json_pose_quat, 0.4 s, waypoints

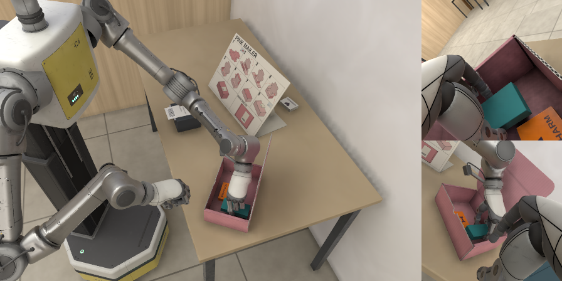R 489 -204 985, 17 12 -98, 79 57 21, 25, tips 14 22 134, 16 80 135, 6 46 80, -11 44 71. L 661 -101 841, 9 -10 -99, 7 99 -9, 29, tips 13 -19 134, 17 -79 135, 7 -48 68, -11 -47 60. Base. Camera 706 -698 1884, -14 64 -75, 98 22 0
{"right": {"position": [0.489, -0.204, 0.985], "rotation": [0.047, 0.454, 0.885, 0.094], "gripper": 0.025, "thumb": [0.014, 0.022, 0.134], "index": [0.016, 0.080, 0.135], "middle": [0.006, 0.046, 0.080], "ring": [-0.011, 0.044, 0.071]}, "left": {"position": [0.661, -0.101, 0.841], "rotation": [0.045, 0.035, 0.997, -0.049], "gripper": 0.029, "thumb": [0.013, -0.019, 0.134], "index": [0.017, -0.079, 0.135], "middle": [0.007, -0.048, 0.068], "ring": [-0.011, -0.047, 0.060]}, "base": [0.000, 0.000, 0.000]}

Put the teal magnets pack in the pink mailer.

{"right": {"index": [0.016, 0.080, 0.136], "middle": [0.006, 0.047, 0.080]}, "left": {"position": [0.662, -0.101, 0.821], "rotation": [0.047, 0.035, 0.997, -0.048], "gripper": 0.014, "thumb": [0.013, -0.034, 0.131], "index": [0.017, -0.065, 0.132], "middle": [0.007, -0.049, 0.068], "ring": [-0.011, -0.046, 0.060]}}
